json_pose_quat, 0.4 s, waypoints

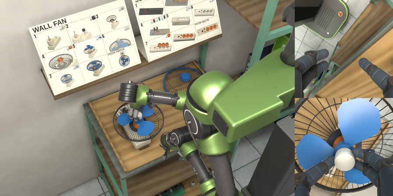R 482 271 1070, 0 1 -100, -56 83 1, 25, tips 0 -21 145, 12 21 147, -12 20 147. L 263 204 998, 1 -22 -98, 85 51 -11, 51, tips 0 35 146, 12 -34 147, -12 -34 146. Base. Camera -407 675 2354, 57 -29 -77, -47 -88 -1
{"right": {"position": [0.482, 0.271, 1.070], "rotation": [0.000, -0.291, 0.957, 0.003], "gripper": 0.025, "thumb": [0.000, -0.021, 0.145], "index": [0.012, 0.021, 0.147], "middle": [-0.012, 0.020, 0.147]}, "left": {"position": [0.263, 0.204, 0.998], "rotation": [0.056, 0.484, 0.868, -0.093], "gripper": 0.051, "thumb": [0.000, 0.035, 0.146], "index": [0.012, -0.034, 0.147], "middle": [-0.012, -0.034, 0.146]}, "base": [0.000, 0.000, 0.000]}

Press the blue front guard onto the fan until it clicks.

{"right": {"position": [0.483, 0.272, 1.071], "rotation": [0.003, -0.537, 0.844, 0.003], "gripper": 0.035, "thumb": [0.000, -0.028, 0.145], "index": [0.012, 0.028, 0.147], "middle": [-0.012, 0.027, 0.146]}, "left": {"position": [0.262, 0.205, 0.998], "gripper": 0.052}}
